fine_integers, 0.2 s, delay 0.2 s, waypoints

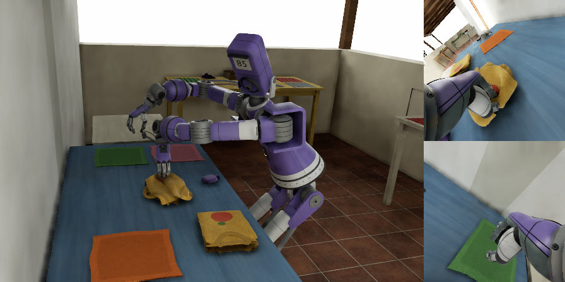R 584 -362 968, 0 0 -100, 100 -1 0, 24, tips 15 28 124, 21 66 126, 4 66 125, -13 67 122. L 509 -78 841, 0 0 -100, -4 -100 0, 0, tips 16 -44 121, 20 -59 125, 3 -58 125, -13 -52 122. Base. Camera 746 1501 1560, -27 -91 -32, -96 27 5
58351,-36176,96780,-22293,-22116,28,2362,1505,2763,12411,2108,6617,12553,416,6633,12549,-1266,6716,12189,50912,-7797,84122,31377,-616,10,0,1636,-4410,12134,2035,-5862,12545,332,-5778,12509,-1297,-5240,12160,0,0,0

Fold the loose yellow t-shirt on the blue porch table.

58341,-36157,96817,-22292,-22116,28,2364,1537,2730,12379,2105,6596,12499,418,6641,12553,-1263,6722,12186,50925,-7812,84080,31429,-796,-39,1066,1485,-3192,12466,2135,-6162,12555,374,-6195,12545,-1297,-6208,12156,-35,0,0
